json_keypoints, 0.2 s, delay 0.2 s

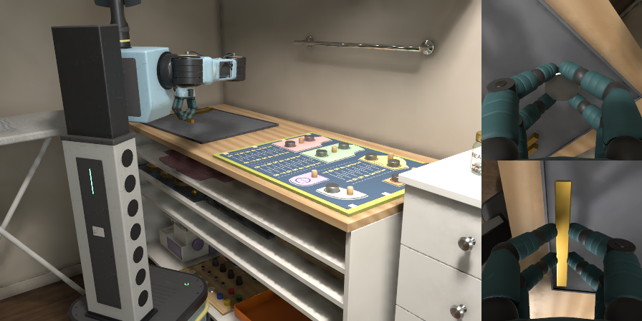R 449 30 80, -10 6 -99, 89 -44 -12, 7, tips 19 -10 130, 19 13 131, -19 12 130, -19 -11 130. L 561 224 80, 1 0 -100, -23 97 0, 1, tips 21 5 127, 19 -12 129, -19 -14 130, -19 14 130. Base. Camera -1212 -1025 506, 86 41 -31, 42 -91 -4
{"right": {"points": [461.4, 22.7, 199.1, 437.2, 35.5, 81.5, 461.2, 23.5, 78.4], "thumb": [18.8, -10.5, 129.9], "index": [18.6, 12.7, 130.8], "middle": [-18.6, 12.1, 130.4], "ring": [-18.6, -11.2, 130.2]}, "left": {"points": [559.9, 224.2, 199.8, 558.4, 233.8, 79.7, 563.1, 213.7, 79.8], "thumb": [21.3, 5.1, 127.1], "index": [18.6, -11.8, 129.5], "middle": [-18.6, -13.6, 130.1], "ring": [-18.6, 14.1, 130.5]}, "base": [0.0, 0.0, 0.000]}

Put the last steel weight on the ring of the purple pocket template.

{"right": {"points": [465.7, -69.7, 204.1, 444.7, -58.2, 86.1, 462.4, -67.3, 83.7], "thumb": [18.7, 15.3, 114.2], "index": [18.6, -25.8, 103.1], "middle": [-18.6, -26.1, 102.7], "ring": [-18.6, 25.7, 102.8]}, "left": {"points": [502.8, 128.1, 204.0, 501.9, 138.4, 84.0, 503.7, 118.5, 84.0], "thumb": [18.6, -12.4, 115.9], "index": [18.6, 23.4, 104.6], "middle": [-18.6, 23.0, 104.2], "ring": [-18.6, -25.0, 103.7]}}
